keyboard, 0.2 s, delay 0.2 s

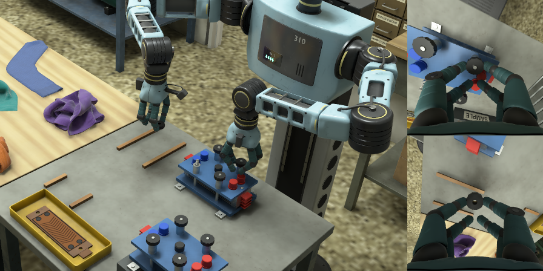R -51 979 1421, 0 100 1, -35 1 -94, 23, tips 18 -20 131, 19 19 131, -19 11 128, -19 -11 128. L 185 1016 1300, 0 100 0, 93 0 -36, 24, tips 19 20 131, 19 -20 131, -19 -11 129, -19 11 129. Base. Camera 1125, 5 58 81, 100 -9 0

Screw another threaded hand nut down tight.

R> x15 thumb 0 0 -1 index 0 1 0 middle 0 1 0 ring 0 -1 0 L> d7 f1 q23 z11 thumb 0 5 0 index 0 -4 0 middle 0 -7 1 ring 0 7 1
